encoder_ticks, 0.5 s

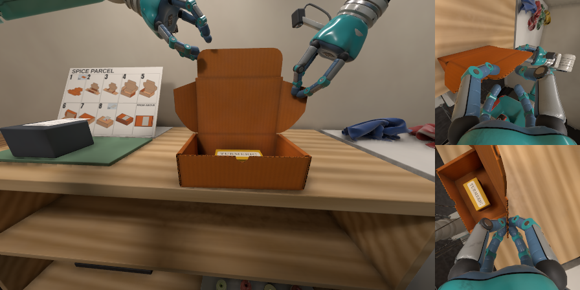R joints 81 58 -53 100 -82 76 -49, 519 -138 165, 19 45 -87, 36 -86 -36, 2, tips 0 -7 123, 8 0 122, 0 8 122, -8 0 121. L joints 82 50 -44 83 -60 71 6, 532 76 263, 0 -82 -57, 72 -40 57, 39, tips 0 26 123, 26 0 123, 0 -26 123, -26 0 123. Torso joints 330. Base. Camera 172 8 161, 94 8 -33, 9 -100 0
2975,2703,1441,3183,1112,2911,1488,2,0,-7,123,8,0,122,0,8,122,-8,0,121,2981,2614,1549,2989,1371,2860,2115,39,0,26,123,26,0,123,0,-26,123,-26,0,123,330,0,0,2048

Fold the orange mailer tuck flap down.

2975,2703,1441,3183,1113,2911,1488,0,0,7,113,-10,-4,110,0,-10,111,4,-4,114,2973,2574,1525,2997,1342,2817,2128,30,0,22,123,22,0,123,0,-21,123,-22,0,123,330,0,0,2048
